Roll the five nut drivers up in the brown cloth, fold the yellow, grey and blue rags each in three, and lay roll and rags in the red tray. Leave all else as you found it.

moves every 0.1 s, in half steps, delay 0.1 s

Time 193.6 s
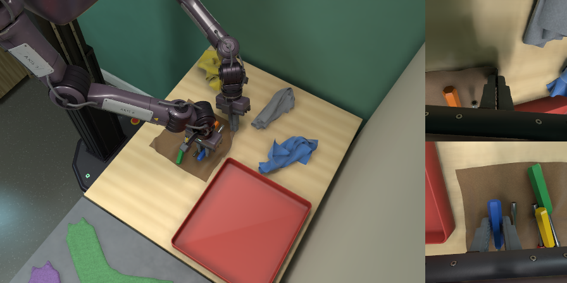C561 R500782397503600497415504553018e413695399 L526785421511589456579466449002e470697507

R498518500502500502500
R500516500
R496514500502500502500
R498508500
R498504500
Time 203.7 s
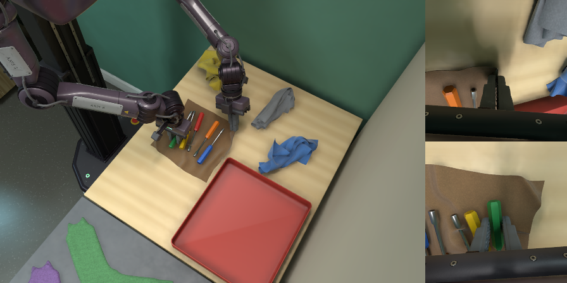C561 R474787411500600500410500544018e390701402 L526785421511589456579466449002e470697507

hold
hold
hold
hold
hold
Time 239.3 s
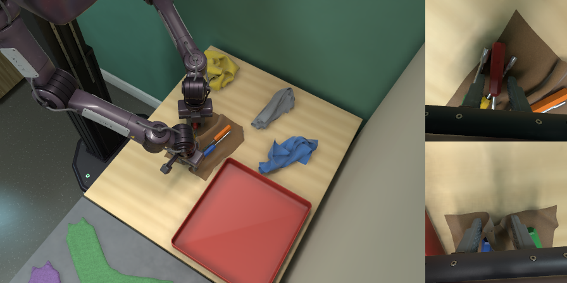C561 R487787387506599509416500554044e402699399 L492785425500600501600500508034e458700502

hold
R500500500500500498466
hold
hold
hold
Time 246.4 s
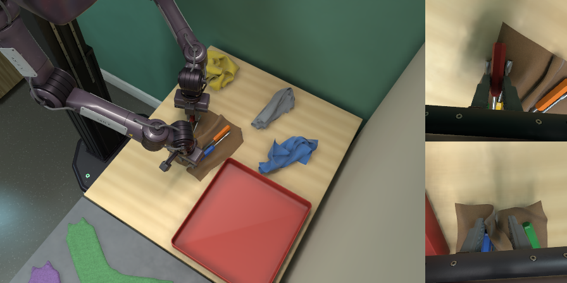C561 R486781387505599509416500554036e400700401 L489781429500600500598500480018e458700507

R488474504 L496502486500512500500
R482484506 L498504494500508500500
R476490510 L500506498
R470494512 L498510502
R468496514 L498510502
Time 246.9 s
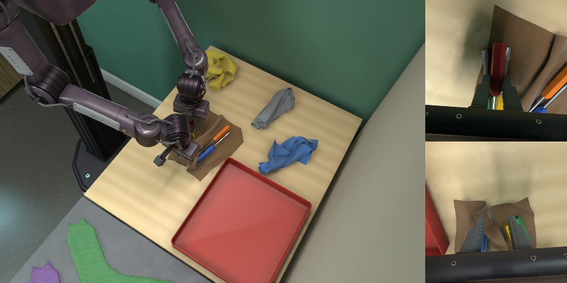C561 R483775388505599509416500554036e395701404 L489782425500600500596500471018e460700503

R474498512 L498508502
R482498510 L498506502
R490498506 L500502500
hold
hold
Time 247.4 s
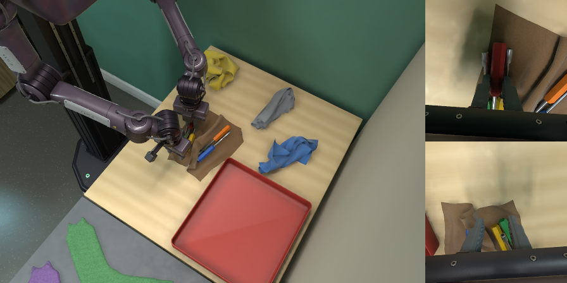C561 R477774391505599509416500554036e390701407 L488785425500600500596500471018e461700503

hold
L498498502500500500515
hold
L498498500
hold
hold
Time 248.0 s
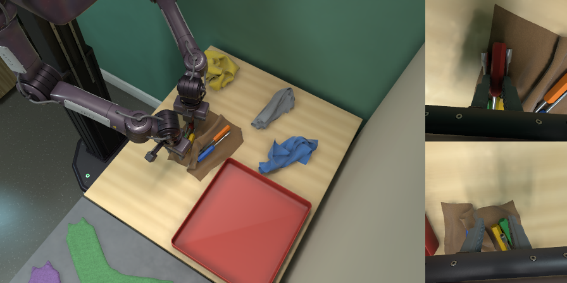C561 R477774391505599509416500554036e390701407 L488785425500600500596500471024e461700503

hold
hold
hold
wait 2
L498488502
L498476502
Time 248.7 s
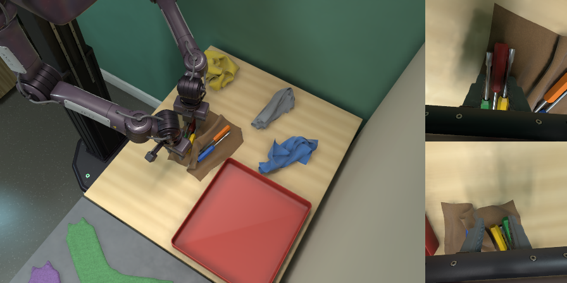C561 R477774391505599509416500554036e390701407 L488784425500600500596500471033e461700503

L500468504
L502466508500502500500
L506476516498510500500
L510490524496518502500
L516498534494520504500
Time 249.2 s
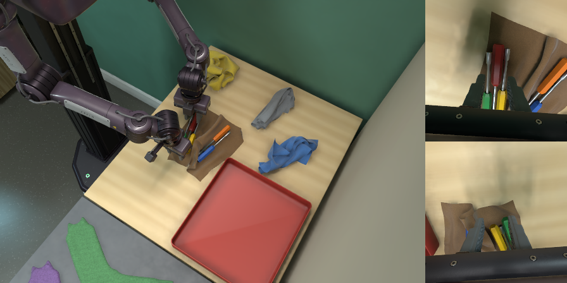C561 R477774391505599509416500554036e390701407 L489777427499600498594500466033e458700505

L522496540492520504500
L526498548492520504500
L526498550494518502500
L522498542496514502500
L514500532496510502500
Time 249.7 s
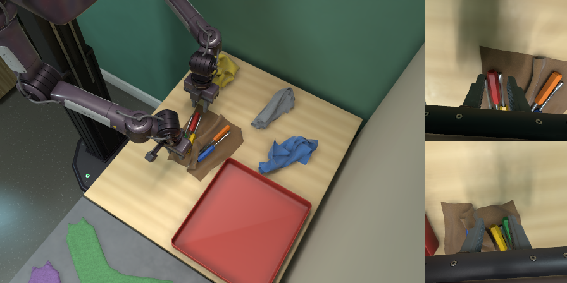C561 R477774391505599509416500554036e390701407 L496777439496600492586500449033e459700513

L506500518
hold
hold
hold
R496504502500500500497 L500502500
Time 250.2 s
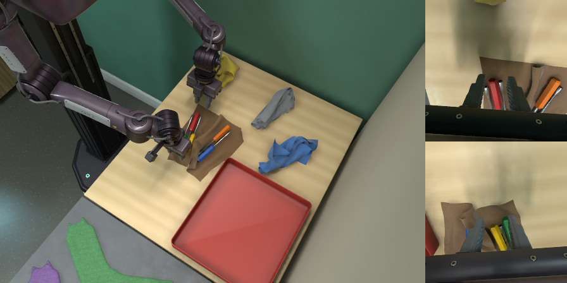C561 R477774391505599509416500554036e390701407 L498777442495599491585500447033e460699516

R494512504 L500506502
R492520504 L502510502
R490524506 L500514502500502500500
R492528504498500498500 L498520502
R494532502e500500494 L500522500
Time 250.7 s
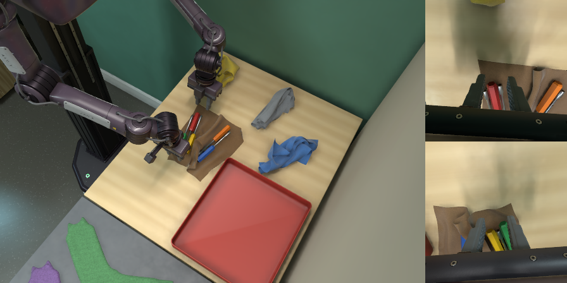C561 R476779392505599509416500554033e389701405 L498780443494599491584500446033e461699516

R498530502e506498496 L498526500
R498528502 L500526502
R498520500 L498522502
R498514500 L498514500
R498506500 L498506500
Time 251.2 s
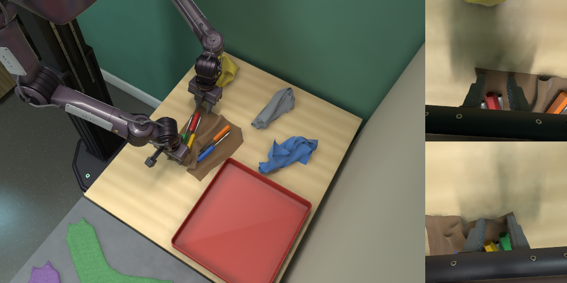C561 R475787392506599508416500554033e389701404 L498787443494599491584500446033e463698516

hold
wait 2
R498500500 L498500500
R498502500 L498502500
R498504500 L498504500
R498504502
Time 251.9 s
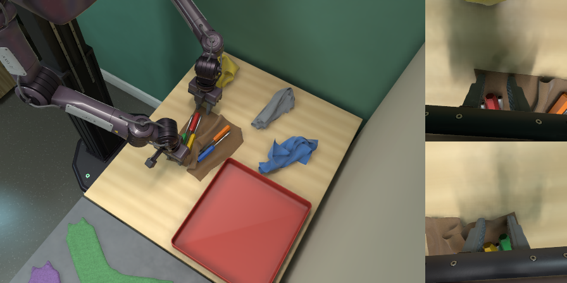C561 R475788392506599508416500554033e390701403 L498788443495599491584500446033e464698516

hold
hold
R498504502500500500495 L496504500500500500495
R496504502 L494504502
R494502504500500500490 L494502504500500500490
R492502504 L492502504
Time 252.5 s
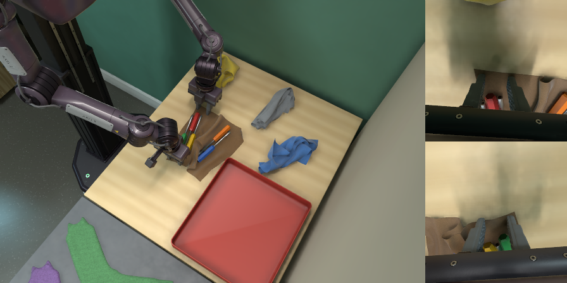C561 R475788392505600508416500554032e390701403 L498788443495599491584500446033e464698516

R494502504500500498495 L492502504500500500490
R492504504 L492504504500500500495
R492504504500500500495 L492504504500500500492
R492504504 L492502504
R492504504500500500494 L492502506500500500493
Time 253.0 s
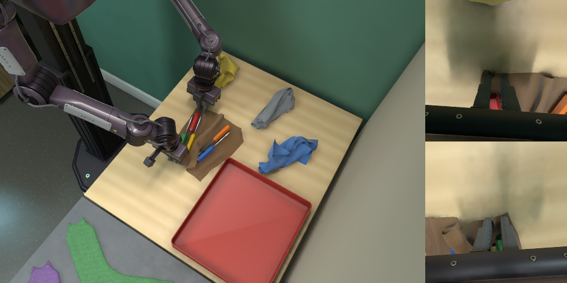C561 R474788393506600508416501554012e389701403 L497788443495599491584500446013e463698517

R490504506502500500494 L490504508500500500493
R490504506 L490504508
R492504504500500500500 L492504506502500502495
hold
R494506502 L496504502500500500500
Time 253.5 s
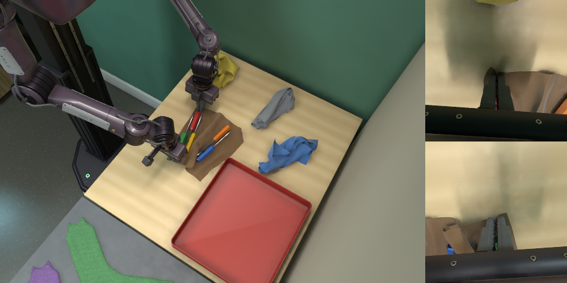C561 R473788394506599508416501554004e387701404 L496788444495599491584500446002e462698518

hold
hold
hold
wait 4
R492504504 L494502504
R490502504 L494500504
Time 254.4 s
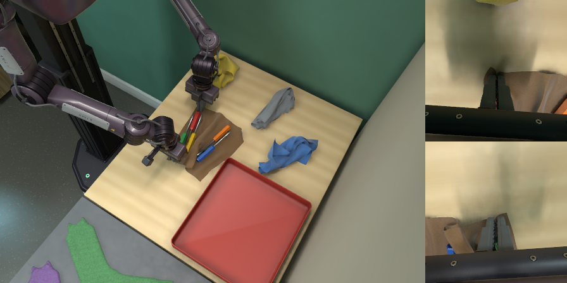C561 R473788394506599508416501554004e387701404 L496788444495599491584499446002e462698518

R488498506 L494496504
R488496506 L494494504
R490492506500500502495 L494492504
R490492506 L494492504
R492492506 L496494504
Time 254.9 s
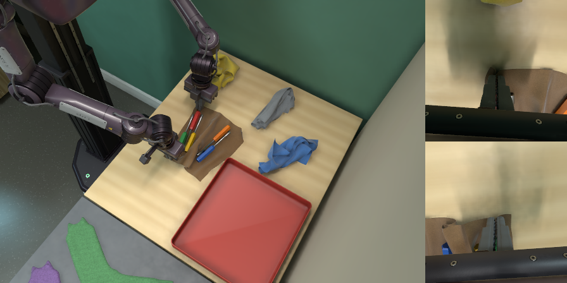C561 R471787395505600508416500554003e385701405 L495786445495599491584500446002e461698519

R494494504 L498494502500500502500
R496498502502500500500
hold
hold
R498498500
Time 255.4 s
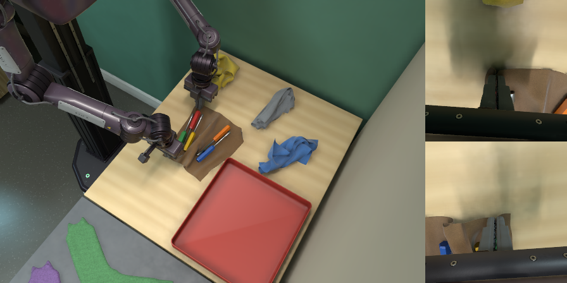C561 R470786396505599509416499554002e384701406 L494786445494599491584501446002e461698519

hold
hold
R494500502 L496500502
R490500504 L492500504
R484498508 L490500506
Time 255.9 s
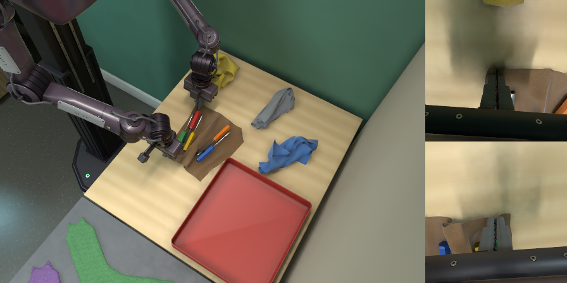C561 R469786396505599509416499554002e384701406 L494786445494599491584501446002e461698519

R480498512 L488500508
R478500514 L486500510
R478500512 L484500510
R474500512 L486500510500500498500
R476500512498500498500 L486500510
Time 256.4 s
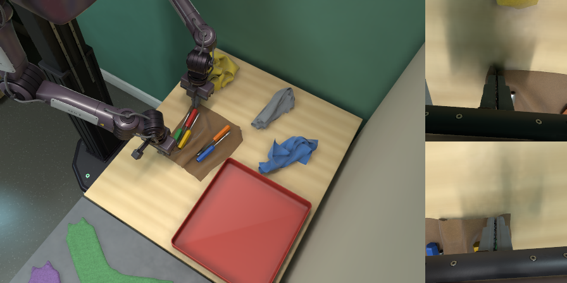C561 R464786399505599509416499554002e379701407 L491786447494599491584500446002e459698522

R476500514 L486500510
R476500514 L486500510
R476500512 L486500510
R480498510 L486500508
R482500508 L490500506
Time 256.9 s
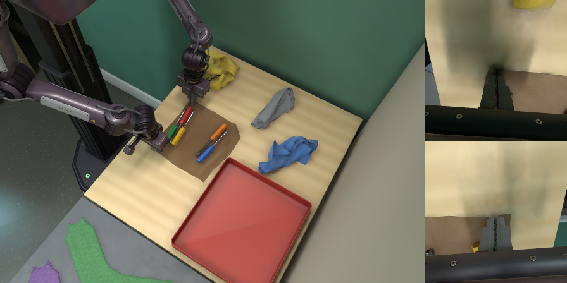C561 R458786402506599508416500554002e372701407 L488786450494599491584500446002e458697526

R488500506 L492500504
hold
R496500500
hold
hold
L498498502
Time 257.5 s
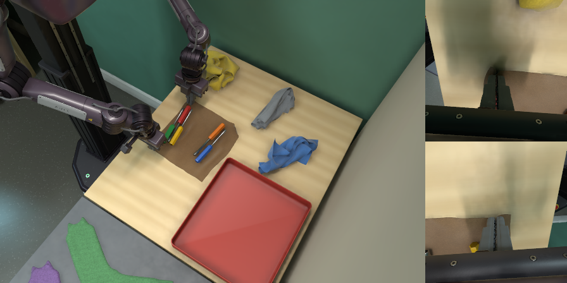C561 R456786403506599509416500554002e370700408 L486786450494599491584500446002e457697527

hold
hold
R496500500
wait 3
R498496500 L500498500
R498494500 L500496500
R498492498 L500492502
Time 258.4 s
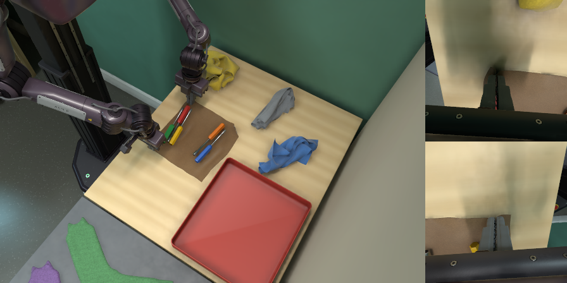C561 R456786403506599509416500554002e369700408 L487786451494599491584500446002e457697527

R498490498 L500488502
R500486500 L500488502
R500486500 L500488500
R498486498 L500486500
R498486498 L500486502
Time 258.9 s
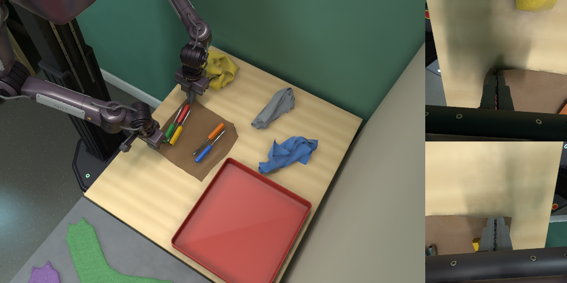C561 R456783403506599509416500554002e369700408 L487783451494599491584500446002e456697527

R500486498 L500488502
R498488498 L502488500500498498500
R498492500 L502490500
R498494500 L500494502
hold
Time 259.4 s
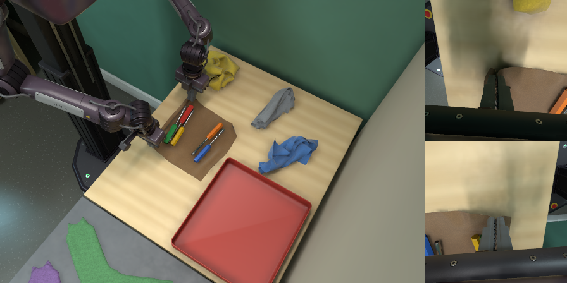C561 R456780403506599509416500554002e369700410 L488780451495599491585499447002e456697527

hold
hold
hold
hold
R500496498 L500496500
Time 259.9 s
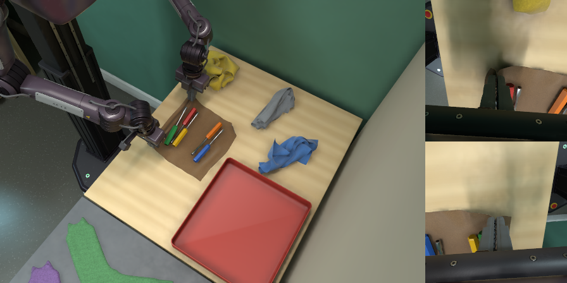C561 R456780403506599509416500554002e369700410 L487780451495599491585499447002e455697527

R502494498 L502494498
R504490496 L504490498
R504488494 L506488496
R506488494 L508486494
R508488494 L508486494502500502500
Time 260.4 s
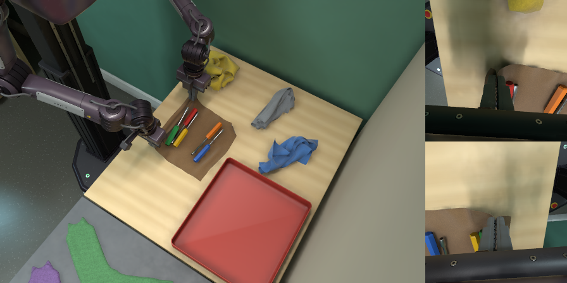C561 R458778402506599509416500554002e369700410 L489778450495599491585499447002e455697526

R508486494 L506486496
R506486494 L506486496
R506486494 L508486494
R508486494 L508486494
R508486494 L506488496
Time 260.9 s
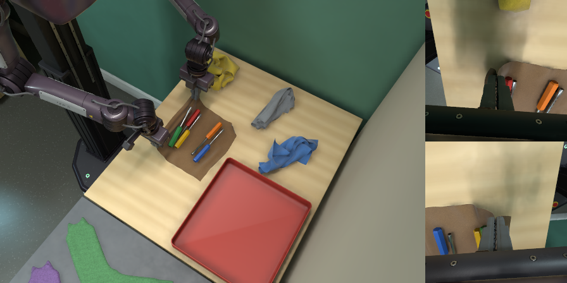C561 R460775400506599509416500554002e372700412 L491775448494599492585501447002e455698522

R506488494 L506488496500502500500
R504492496 L506490496
R502494498 L502492498
R500496498500500502500
L498498500
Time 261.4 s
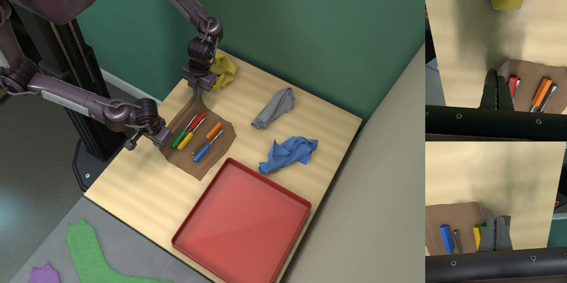C561 R462773399506599509416500554002e374701412 L493773447494599492584501446002e456699519

hold
hold
hold
hold
hold
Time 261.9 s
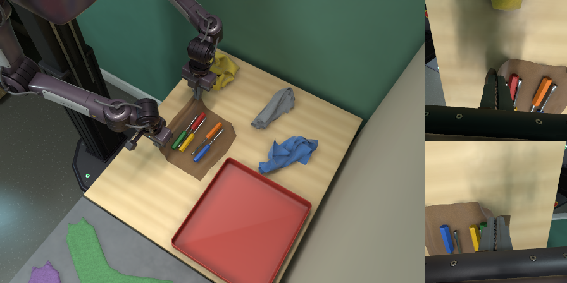C561 R462773399505599509416499554002e374701413 L493772447494599492584501446002e456699519

hold
R492500504 L494502504
R488504508 L488504506
R482510510500498498500 L482508510
R478514512 L480512512
R476516516 L478516514500498498500
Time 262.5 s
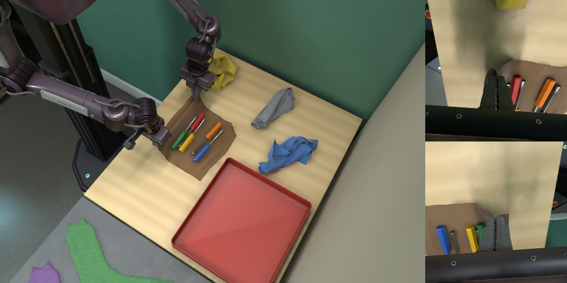C561 R460774400505599509415500553002e372700412 L491774448494599492584501446002e455699521

R478518514 L478520514
R480522512 L480524512
R482526512 L484524510
R484528508 L484526510
R486528508 L484528510
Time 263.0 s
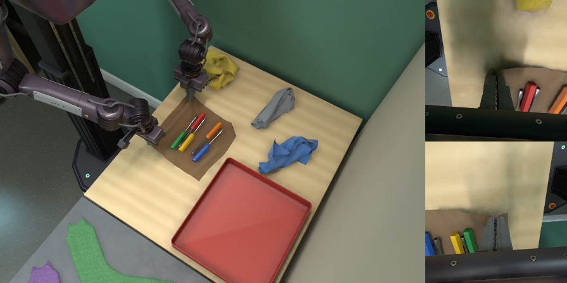C561 R455780404506599509415500553002e367700410 L486780451495600492585500447002e455697527

R486526506 L486528508
R490524506 L490524506
R492520504 L494518504
R496512502 L496512502
R496506502 L496506502
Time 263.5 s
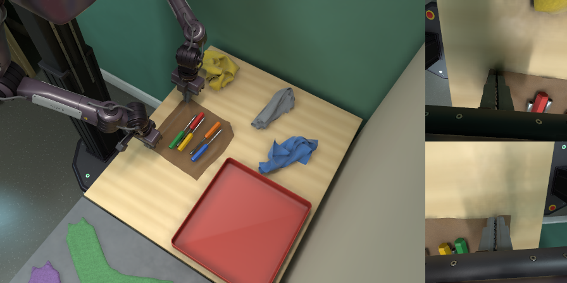C561 R452787405506599509415500553002e366699407 L483787453495600492585500447002e456696529

L498502502
hold
hold
R496502502500500500510 L498500502500500500510
R494502502500500500507 L496500504500500500507
R492500504 L494500504
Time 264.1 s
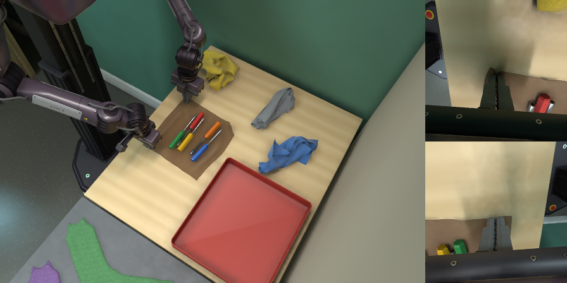C561 R452787405506599509415500553002e366699407 L483788453495599491585500447002e456696530

R490500504500500500511 L492500506500500500512
R490502504 L490500506
R492500504500500500511 L492500504498500500508
R492498504 L494500504
R494500504500500500506 L494500504500500500511
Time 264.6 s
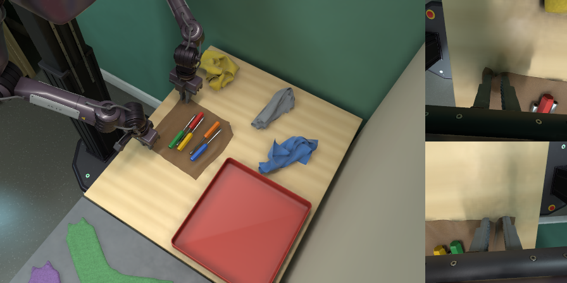C561 R450788406506599509415500553019e365699407 L481788454495599491585500447019e456695531

hold
R498498502 L496498500
R498490502 L496492500
R498480500500500500503 L498482500500500500503
R498468500 L500470502e486502502
